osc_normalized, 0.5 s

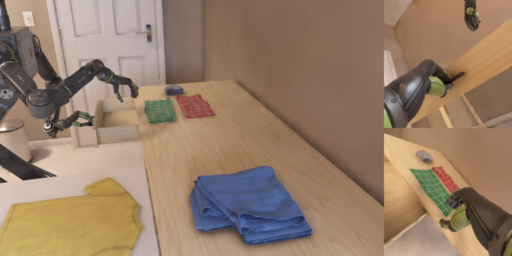R 540 -165 911, 19 8 -98, 89 41 21, 46, tips 15 17 124, 21 77 125, 4 77 126, -13 77 121, -28 80 109. L 328 83 701, 93 1 -37, -37 4 -93, 0, tips 15 -40 123, 19 -50 124, 4 -49 123, -13 -51 122, -29 -53 110. Base. Camera 530 -1704 1423, 19 89 -41, 98 -21 -2

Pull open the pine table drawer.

[0.000, 0.000, 0.000, 0.000, 0.000, 0.000, 0.05, 0.000, 0.000, 0.000, 0.000, 0.000, 0.000, 0.000, 0.000, 0.000, 0.000, 0.000, 0.000, 0.000, 0.000, 0.000, -0.078, 0.000, 0.003, 0.000, 0.000, 0.000, 1.00, 0.000, 0.000, 0.000, 0.000, 0.000, 0.000, 0.000, 0.000, 0.000, 0.000, 0.000, 0.000, 0.000, 0.000, 0.000, 0.000, 0.000, 0.000]
